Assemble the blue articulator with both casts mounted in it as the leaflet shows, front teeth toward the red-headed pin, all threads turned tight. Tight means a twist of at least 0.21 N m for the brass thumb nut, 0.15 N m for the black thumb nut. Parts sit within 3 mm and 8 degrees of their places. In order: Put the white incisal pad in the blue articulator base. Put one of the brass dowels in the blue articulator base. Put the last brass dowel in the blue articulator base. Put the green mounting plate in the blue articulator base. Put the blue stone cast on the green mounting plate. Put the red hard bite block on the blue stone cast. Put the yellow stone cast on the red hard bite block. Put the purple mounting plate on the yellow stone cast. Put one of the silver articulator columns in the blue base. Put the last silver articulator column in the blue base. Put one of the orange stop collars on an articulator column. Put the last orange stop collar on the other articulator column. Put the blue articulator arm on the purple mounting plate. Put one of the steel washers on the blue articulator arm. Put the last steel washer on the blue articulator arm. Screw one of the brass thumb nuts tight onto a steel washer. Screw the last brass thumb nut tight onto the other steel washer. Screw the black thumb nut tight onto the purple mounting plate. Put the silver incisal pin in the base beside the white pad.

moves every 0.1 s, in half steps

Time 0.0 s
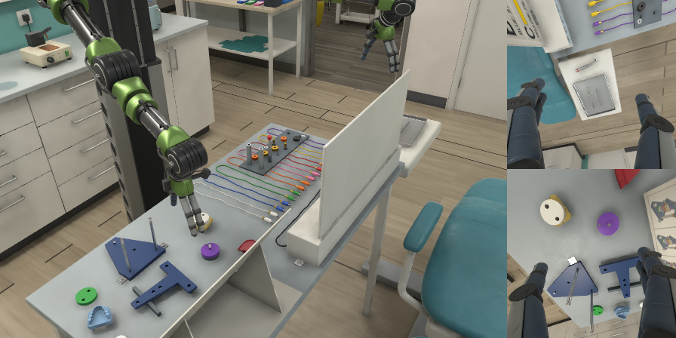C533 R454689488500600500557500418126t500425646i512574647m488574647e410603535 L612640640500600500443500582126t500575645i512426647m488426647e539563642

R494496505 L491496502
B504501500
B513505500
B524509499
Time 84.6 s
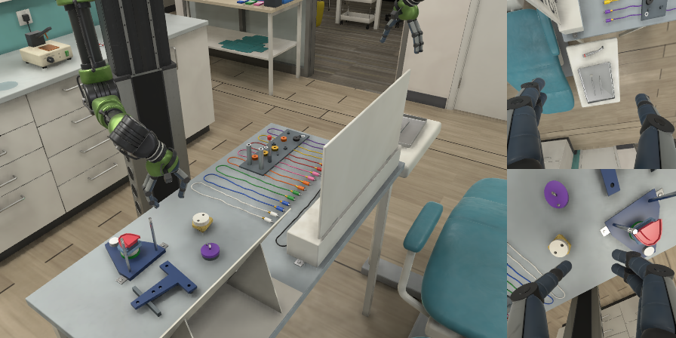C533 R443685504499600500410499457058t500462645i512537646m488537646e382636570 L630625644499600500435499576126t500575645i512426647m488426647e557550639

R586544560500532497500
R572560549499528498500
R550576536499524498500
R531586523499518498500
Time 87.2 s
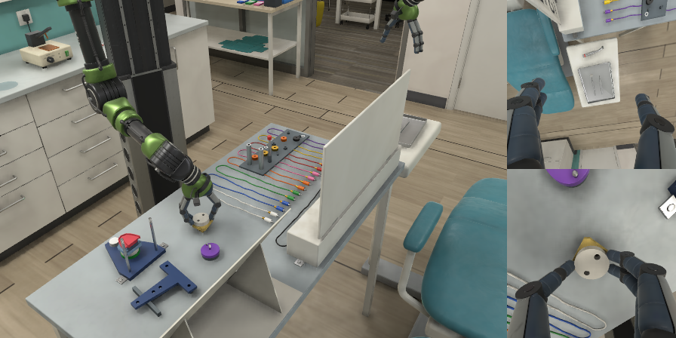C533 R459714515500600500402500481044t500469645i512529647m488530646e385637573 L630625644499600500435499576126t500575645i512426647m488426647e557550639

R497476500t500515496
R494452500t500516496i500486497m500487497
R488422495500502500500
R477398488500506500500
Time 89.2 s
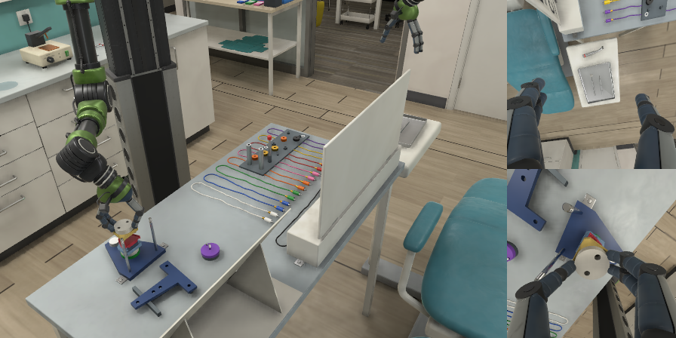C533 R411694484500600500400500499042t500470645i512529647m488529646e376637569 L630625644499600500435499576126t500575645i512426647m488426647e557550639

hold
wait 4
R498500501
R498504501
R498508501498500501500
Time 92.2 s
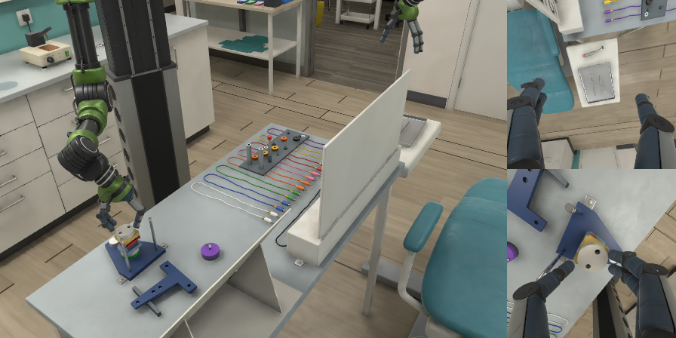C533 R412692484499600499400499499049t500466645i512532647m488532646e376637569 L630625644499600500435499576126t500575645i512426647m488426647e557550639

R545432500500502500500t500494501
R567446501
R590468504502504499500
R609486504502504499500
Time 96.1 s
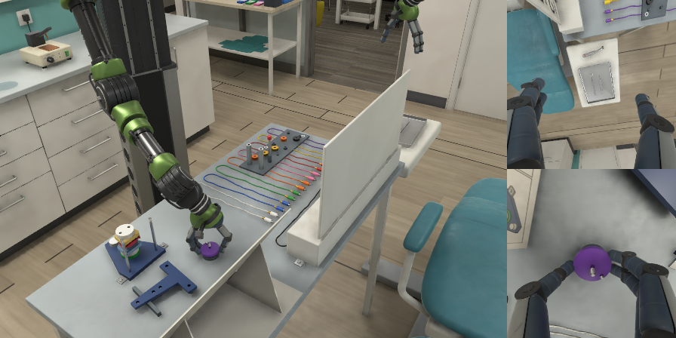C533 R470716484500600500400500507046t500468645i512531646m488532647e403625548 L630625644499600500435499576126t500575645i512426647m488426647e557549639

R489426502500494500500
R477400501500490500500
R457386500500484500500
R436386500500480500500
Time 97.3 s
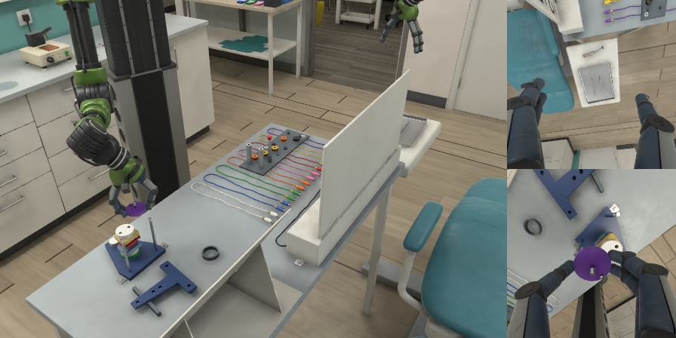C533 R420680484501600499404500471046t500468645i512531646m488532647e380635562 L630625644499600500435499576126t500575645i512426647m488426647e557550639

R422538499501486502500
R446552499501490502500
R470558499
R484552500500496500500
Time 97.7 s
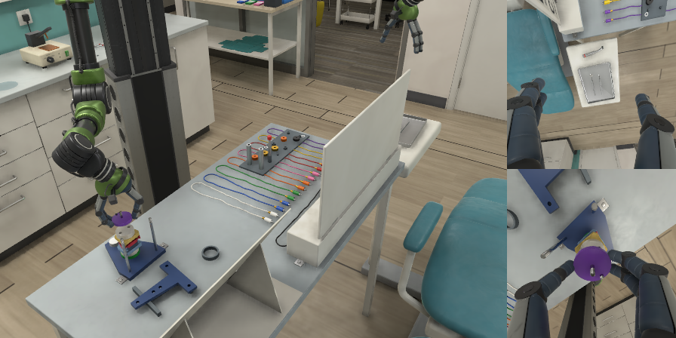C533 R412689484500600500406500466046t500468645i512531646m488532647e378635563 L630625644499600500435499576126t500575645i512426647m488426647e557550639

R493534501
hold
hold
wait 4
R498502501
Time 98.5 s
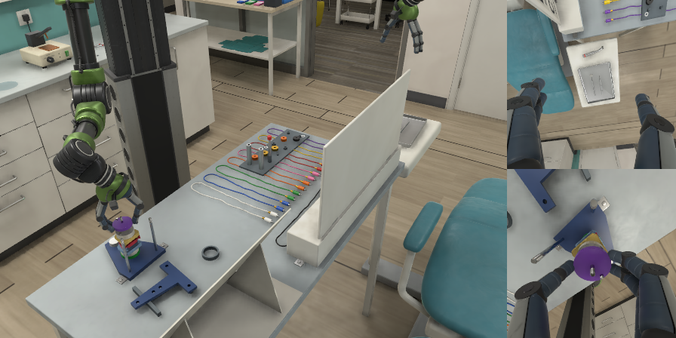C533 R411692484500600500407500464046t500468645i512531646m488532647e377635563 L630625644499600500435499576126t500575645i512426647m488426647e557550639

R500506500500502503500
R500508500
R500508500500502503500
R498508501
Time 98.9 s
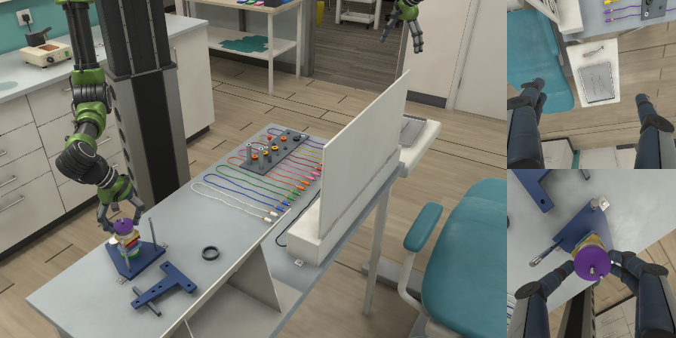C533 R412693484499600500406499465046t500468645i512531646m488532647e378635563 L630625644499600500435499576126t500575645i512426647m488426647e557550639

R497506500500502500500
R497506500
hold
R496504501
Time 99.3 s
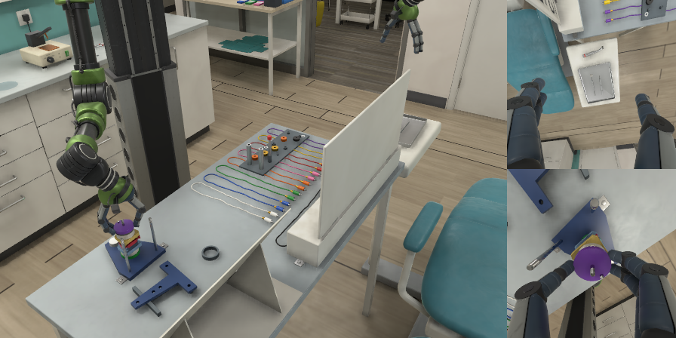C533 R412694484498600500406499466046t500468645i512531646m488532647e378635563 L630625644499600500435499576126t500575645i512426647m488426647e557550639

R496504501
R497508503
R498508501
R498506501
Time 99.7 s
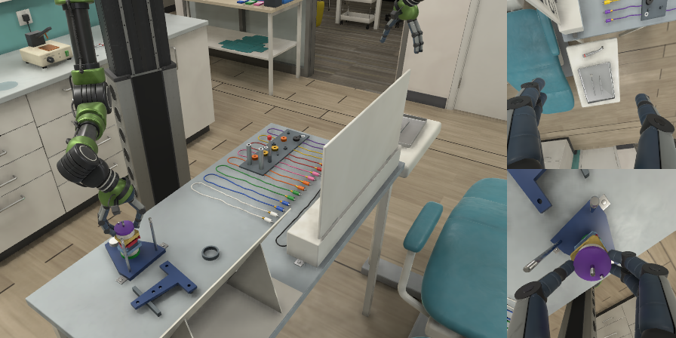C533 R412696484498600500406499466046t500468645i512531646m488532647e378635563 L630625644499600500435499576126t500575645i512426647m488426647e557550639

R497502500
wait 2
Rt500506499i500495499m500494499
Rt500500499i500499500m500499500
Rt500499500i500502500m500502500
R498496501t500498500i500503500m500503500
R498480501t500497500i500504500m500504500
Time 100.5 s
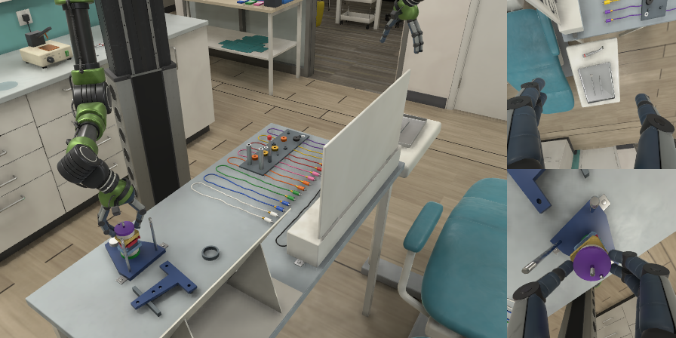C533 R412696484498600500406499466050t500466645i512533646m488534647e378635563 L630625644499600500435499576126t500575645i512426647m488426647e557550639

R500460506t500495500i500505500m500505500
R507448518
R518448532m500502500
R537454558
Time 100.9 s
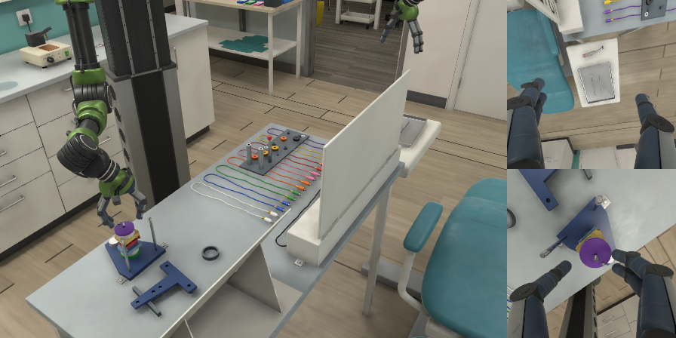C533 R413688487498600500406499466059t500461645i512537646m488538647e378636565 L630625644499600500435499576126t500575645i512426647m488426647e557550639

R555464582t500504501i500496500m500496500
R570480606t500512501i500488500m500488500
R579492619m500488500
R585498625500500500500t500512500i500488500m500488500
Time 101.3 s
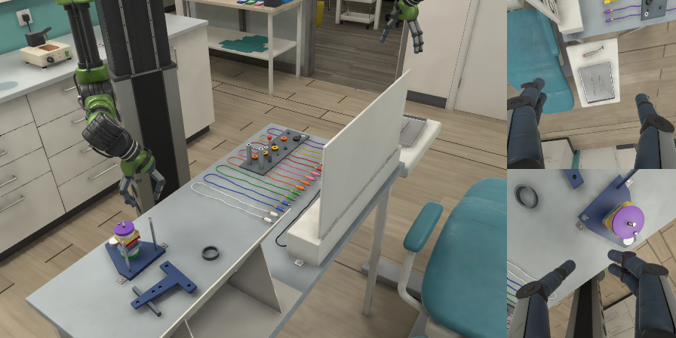C533 R426684504498600500406498466042t500470646i512529647m488530647e377638577 L630625644499600500435499576126t500575645i512426647m488426647e557550639

R585500625t500503499i500498499m500498499
R585500625t500507498i500495499m500495499
R585502625t500501500i500499500m500499500
R585502625502500499500t500505499i500496500m500495499
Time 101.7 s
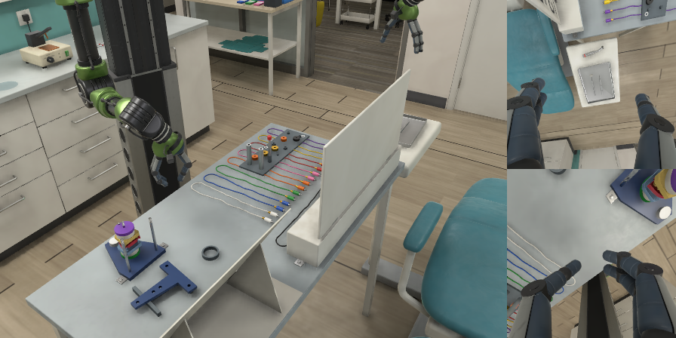C533 R442684526497600499406497466030t500477645i512524646m488524646e372638587 L630625644499600500435499576126t500575645i512426647m488426647e557550639

R586502627t500508498i500494499m500493499
R584502628500500500500t500501500i500500501m500499500
R586500627t500504499i500497499m500497499
R586500627t500496502i500502501m500502501
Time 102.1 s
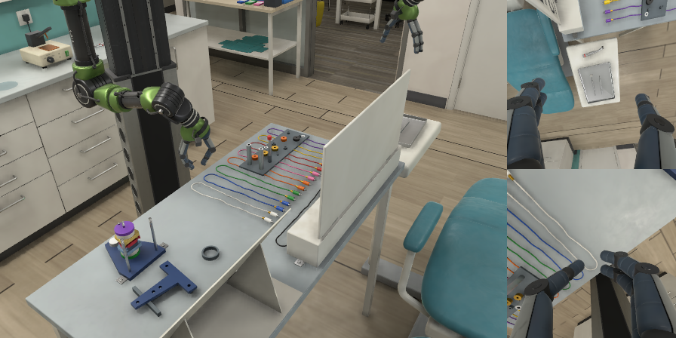C533 R458684549496600499406496466023t500481644i512521646m488520646e369638588 L630625644499600500435499576126t500575645i512426647m488426647e557550639

R587500625i500500501m500501501
R587502625i500500501m500501501
R586502627
R587500628
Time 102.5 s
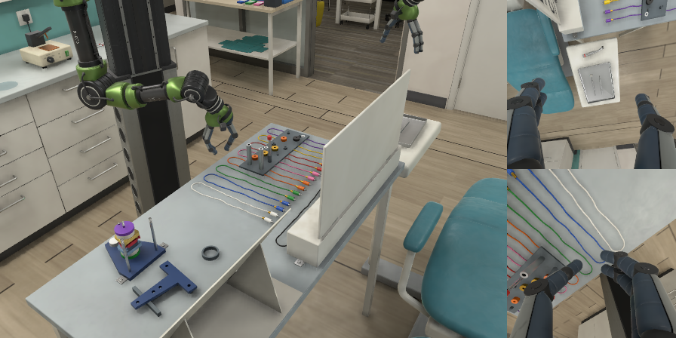C533 R474684572496600499406496466026t500478646i512521647m488521647e375638585 L630625644499600500435499576126t500575645i512426647m488426647e557550639

R586500627500500500500
R581504618
R572510604
R552522579
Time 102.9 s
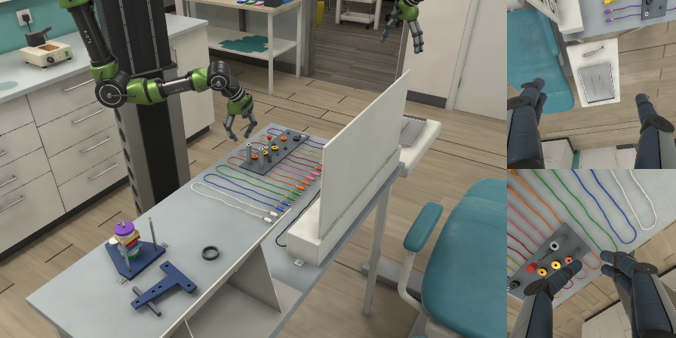C533 R489685593495600498406495466026t500478646i512521647m488521647e389637586 L630625644499600500435499576126t500575645i512426647m488426647e557550639

R536532554
R518540530
R506540513
R500528503
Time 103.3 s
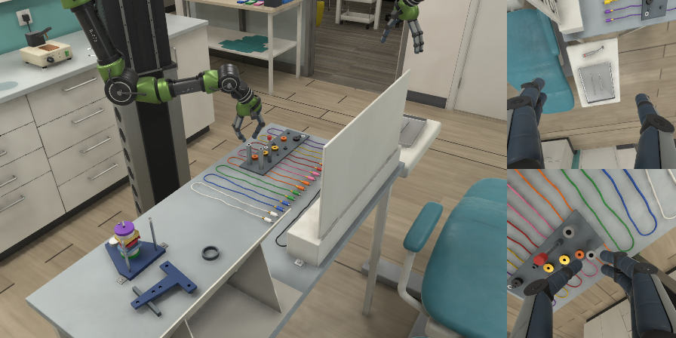C533 R495692601496600499406495466026t500478646i512521647m488521647e394636588 L630625644499600500435499576126t500575645i512426647m488426647e557549639

R497514500
hold
hold
hold
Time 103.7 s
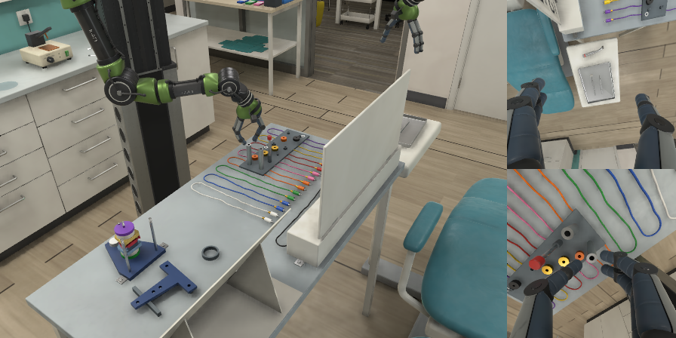C533 R495694601496600499406496466026t500478646i512521647m488521647e393636588 L630625644499600500435499576126t500575645i512426647m488426647e557549639

hold
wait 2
R497512500
R498526501
R498536501
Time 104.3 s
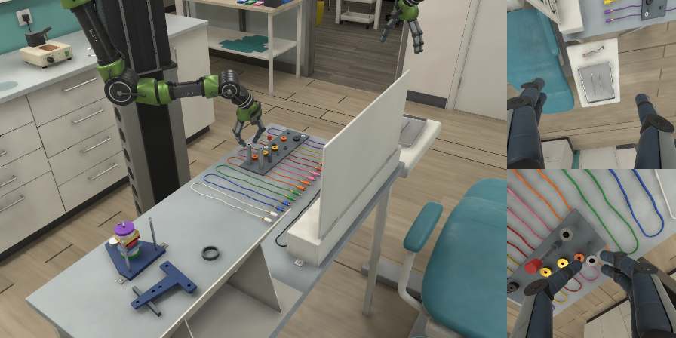C533 R495697601496600499406496466026t500478646i512521647m488521647e394636588 L630625644499600500435499576126t500575645i512426647m488426647e557549639

R497532500t500505500i500495500m500496500
R496520501m500490500
R496508501t500505500i500494500m500493500
Rt500505500i500494500m500495500
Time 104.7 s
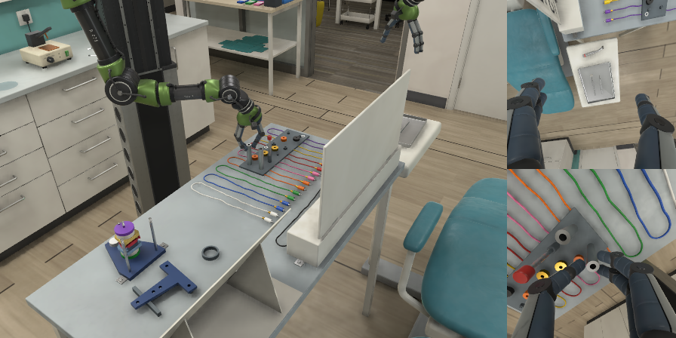C533 R495701601496600499406496466015t500483646i512516647m488514647e394636588 L630625644499600500435499576126t500575645i512426647m488426647e557549639

R497500500t500505500i500494500m500496500
Rt500502499i500498499m500498499
Rt500506497i500496498m500495498
Rt500510496i500493497m500492497
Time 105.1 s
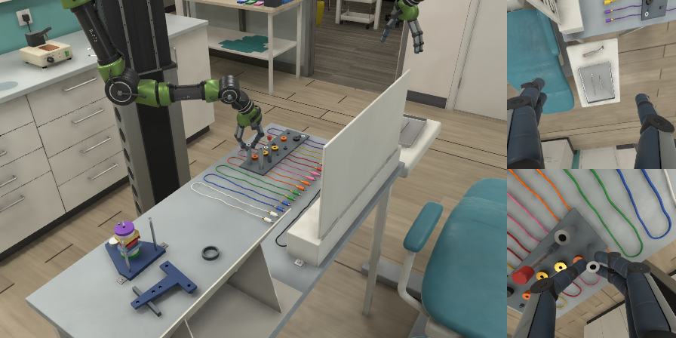C533 R495701601496600499406496466009t500486645i512512646m488512646e394636588 L630625644499600500435499576126t500575645i512426647m488426647e557549639

R498494501t500512495i500491497m500491497
R497478500m500491497
R497458500i500491497m500490497
R491442492
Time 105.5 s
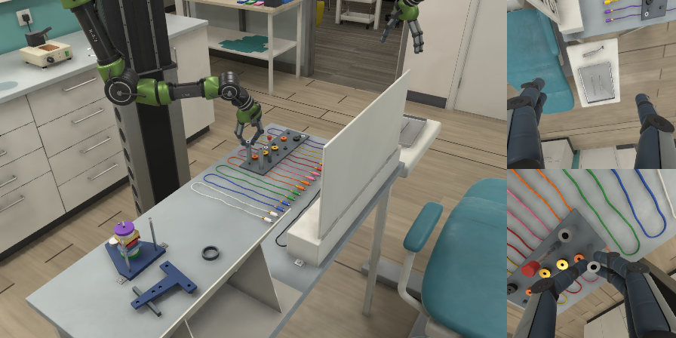C533 R495696601496600499406496466006t500488644i512511646m488511646e394636588 L630625644499600500435499576126t500575645i512426647m488426647e557549639

R486434481
R472436458m500491496
R459440435500502500500
R444450408
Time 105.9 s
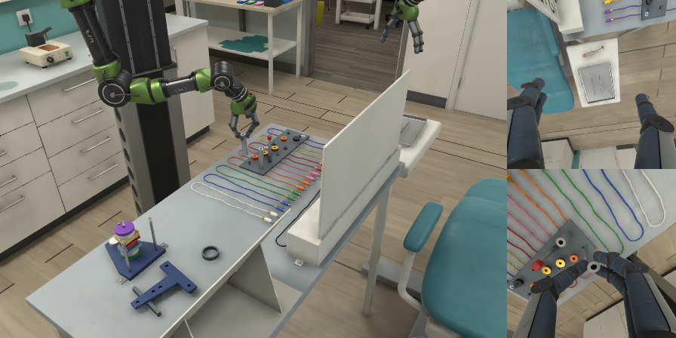C533 R491686594497600499406496467006t500488644i512511646m488511646e389637586 L630625644499600500435499576126t500575645i512426647m488426647e557549639

R434458390
R428466380498502501500
R427470376
R425472374498502501500
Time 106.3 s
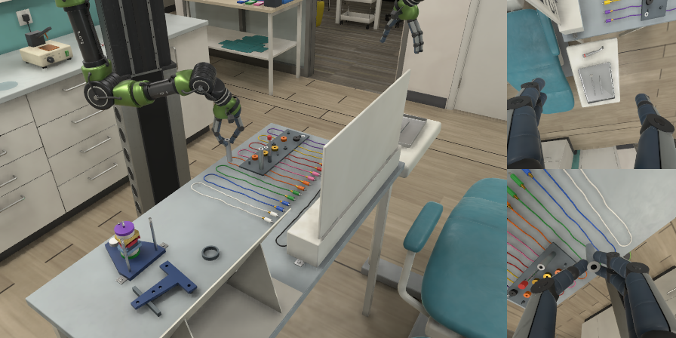C533 R477679570497600499405497468006t500488644i512511646m488511646e380638585 L630625644499600500435499576126t500575645i512426647m488426647e557549639

R425474374
R425474374498502501500
R425474374498504501500
R424474373
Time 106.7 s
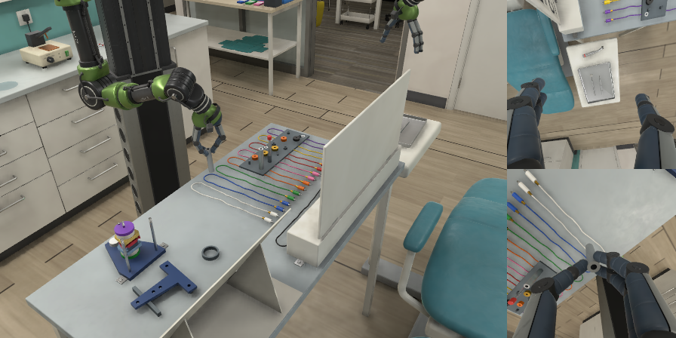C533 R464674548497600499405497469006t500488644i512511646m488511646e375638585 L630625644499600500435499576126t500575645i512426647m488426647e557550639

R424474373
R426474371498502501500
R426472371498504501500
R426472371
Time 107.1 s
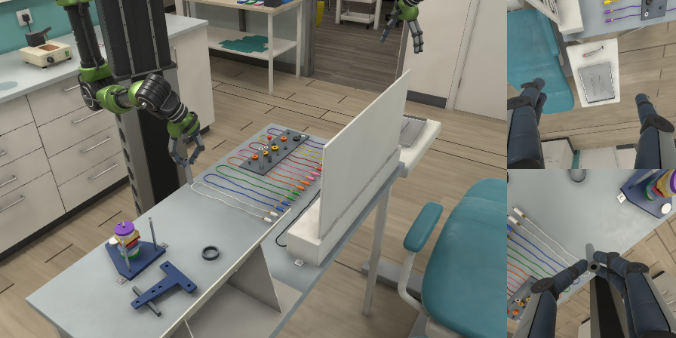C533 R450669525497600499404497471006t500488644i512511646m488511646e378638581 L630625644499600500435499576126t500575645i512426647m488426647e557550639

R424472373
R424474373498502501500
R424474373
R426472371498504501500
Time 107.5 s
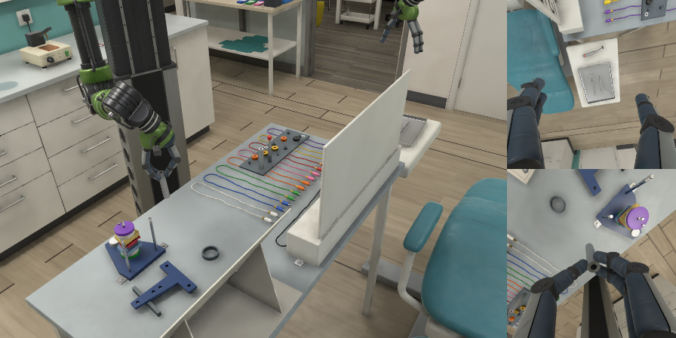C533 R437665502497600499404497472006t500488644i512511646m488511646e382637571 L630625644499600500435499576126t500575645i512426647m488426647e557550639

R427472373
R425472374
R426474378
R433480389500502500500
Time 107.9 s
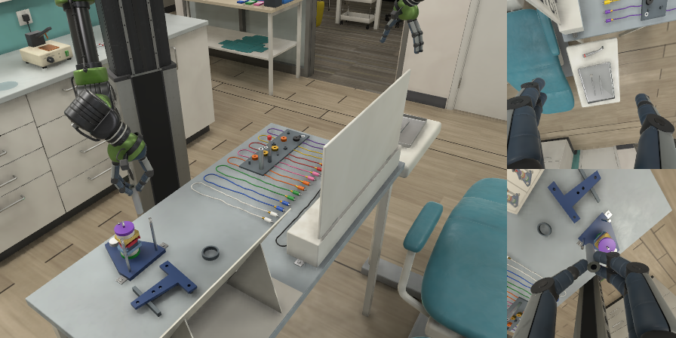C533 R424660479497600499404496473006t500488644i512511646m488511646e383632555 L630625644499600500435499576126t500575645i512426647m488426647e557550639

R442490405
R457506432
R471520454
R483534478t500509496m500490495
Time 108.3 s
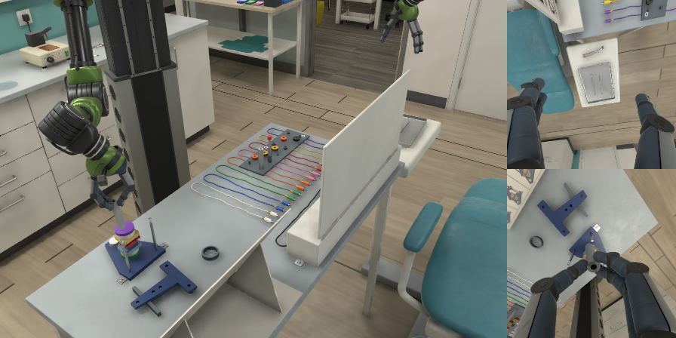C533 R417662467497600500403497474006t500488644i512511646m488511646e382628544 L630625644499600500435499576126t500575645i512426647m488426647e557550639

R491538489498500501500
R496528498
hold
hold
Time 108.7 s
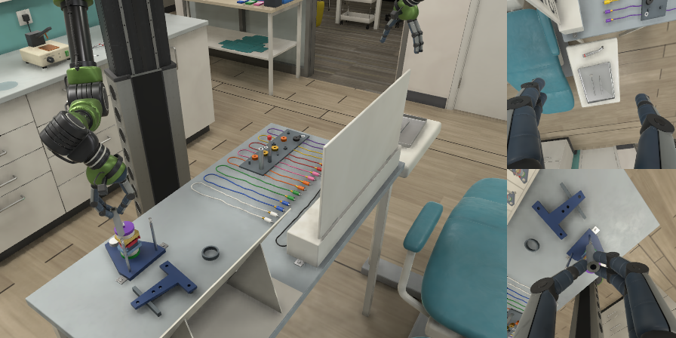C533 R416666466496600499403496474006t500487644i512511646m488510646e382628544 L630625644499600500435499576126t500575645i512426647m488426647e557550639

hold
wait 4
R497502503498500501500
R497504503497500503500
R498508501497500503500
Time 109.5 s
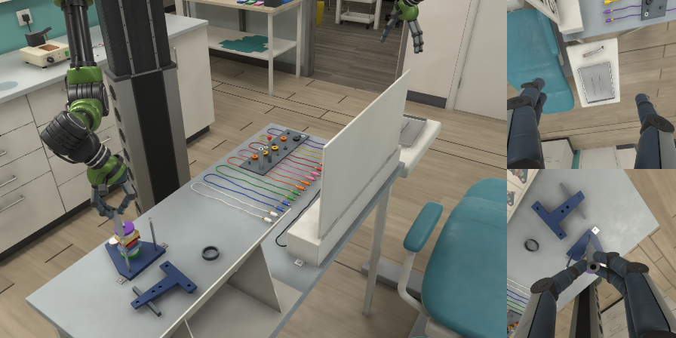C533 R416667466495600498404495474006t500487644i512511646m488510646e382628545 L630625644499600500435499576126t500575645i512426647m488426647e557550639

R497508500497500503500
R497510500497500503500
R497510500
R498510501
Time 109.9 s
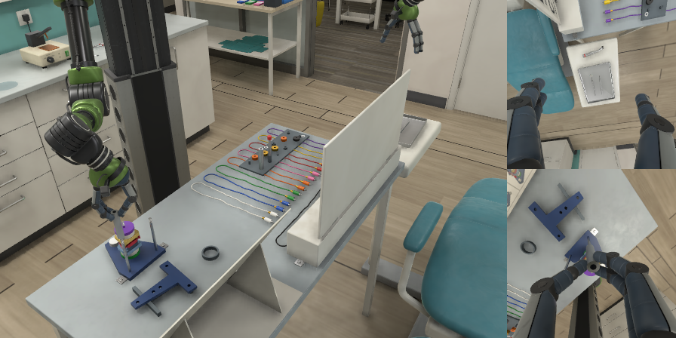C533 R416669466493600497404493474006t500487644i512511646m488510646e383629546 L630625644499600500435499576126t500575645i512426647m488426647e557550639

hold
R496504501
R496504501
R496506501
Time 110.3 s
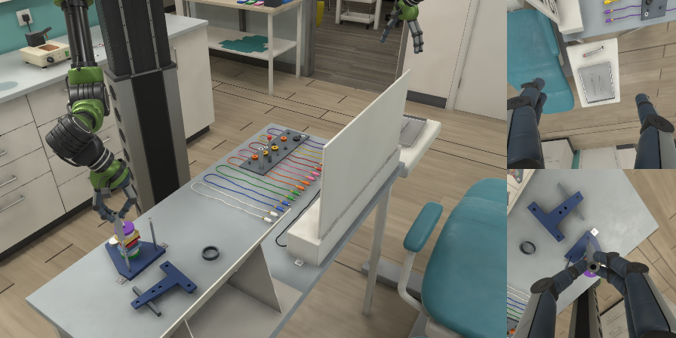C533 R416670466493600496404493474006t500487644i512511646m488510646e382629546 L630625644499600500435499576126t500575645i512426647m488426647e557550639

R496506501
R496506501
R497508500
R498508501
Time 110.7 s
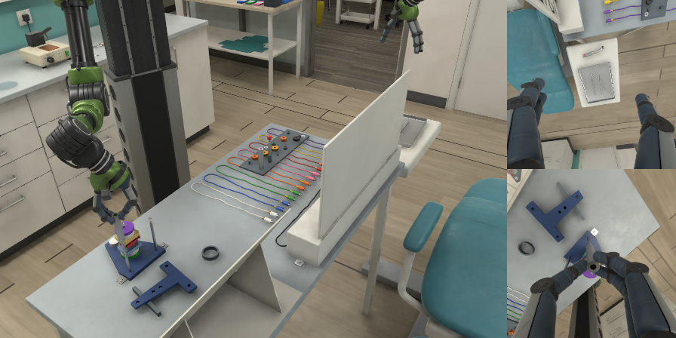C533 R416671466493600497404493474006t500487644i512511646m488510646e382629546 L630625644499600500435499576126t500575645i512426647m488426647e557550639

R498508501
R497508500500506500500
R497510500500520500500
R497510500500532500500
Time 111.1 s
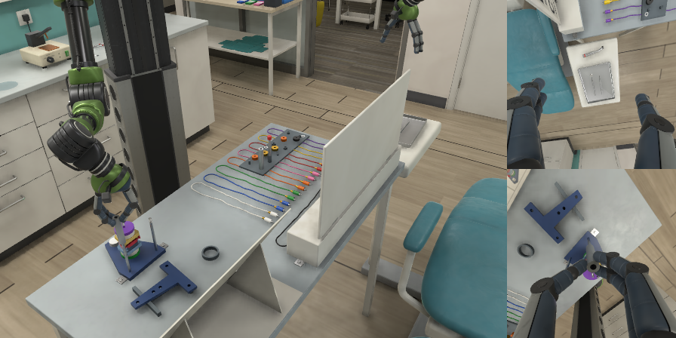C533 R416673466493600497403493479006t500487644i512511646m488510646e382629547 L630625644499600500435499576126t500575645i512426647m488426647e557550639

R497510500500538500500
R497506500
R497506500497500500500
R497508503497476500500
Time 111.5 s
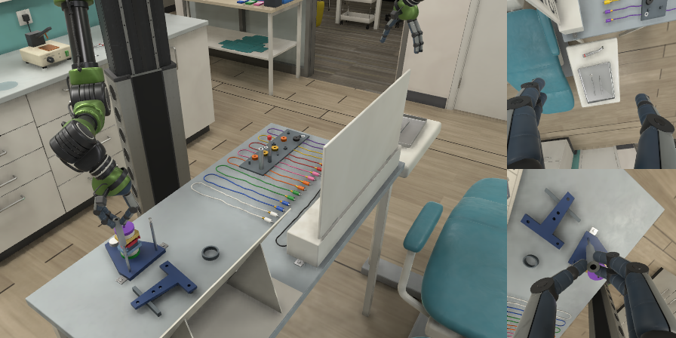C533 R416675466493600498400492494006t500487644i512511646m488510646e382630549 L630625644499600500435499576126t500575645i512426647m488426647e557550639

R497508503499464498500
R497508503500466500500
R497506500
R497504500
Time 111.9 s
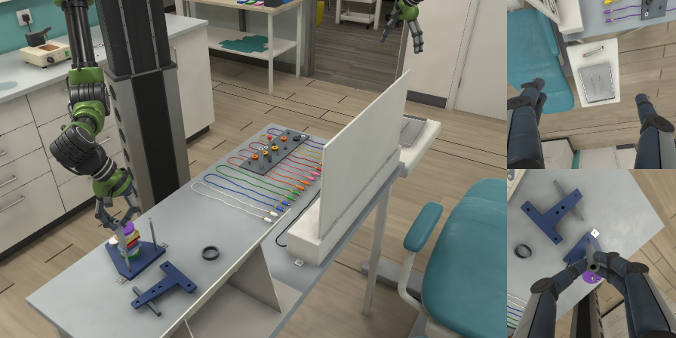C533 R416676466493600496404492475006t500487644i512511646m488510646e382630547 L630625644499600500435499576126t500575645i512426647m488426647e557550639

hold
hold
hold
R496520501
